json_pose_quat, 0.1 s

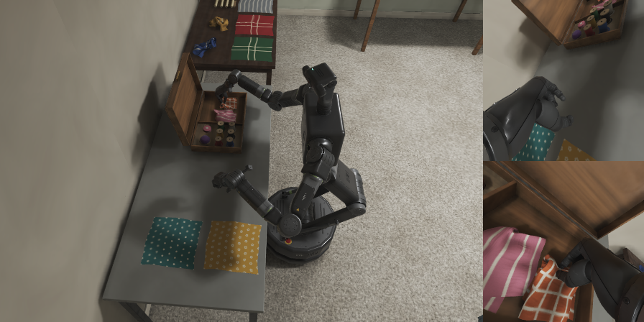R 556 -501 838, -8 1 -100, 99 -7 -8, 0, tips 15 35 124, 17 50 125, 6 45 63, -11 43 56, -22 42 51. L 458 252 952, 0 0 -100, -71 71 0, 22, tips 15 -21 125, 15 -72 126, 7 -44 74, -10 -40 66, -21 -39 59. Base. Camera 288 1175 2336, 6 -62 -78, -100 -7 -2
{"right": {"position": [0.556, -0.501, 0.838], "rotation": [0.028, -0.731, -0.681, 0.025], "gripper": 0.000, "thumb": [0.015, 0.035, 0.124], "index": [0.017, 0.050, 0.125], "middle": [0.006, 0.045, 0.063], "ring": [-0.011, 0.043, 0.056], "little": [-0.022, 0.042, 0.051]}, "left": {"position": [0.458, 0.252, 0.952], "rotation": [0.002, -0.384, 0.923, 0.000], "gripper": 0.022, "thumb": [0.015, -0.021, 0.125], "index": [0.015, -0.072, 0.126], "middle": [0.007, -0.044, 0.074], "ring": [-0.010, -0.040, 0.066], "little": [-0.021, -0.039, 0.059]}, "base": [0.000, 0.000, 0.000]}

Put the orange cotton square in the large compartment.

{"right": {"position": [0.574, -0.501, 0.836], "rotation": [0.021, -0.731, -0.682, 0.022], "thumb": [0.019, 0.065, 0.111], "index": [0.023, 0.021, 0.109], "ring": [-0.011, 0.043, 0.055], "little": [-0.021, 0.041, 0.052]}}
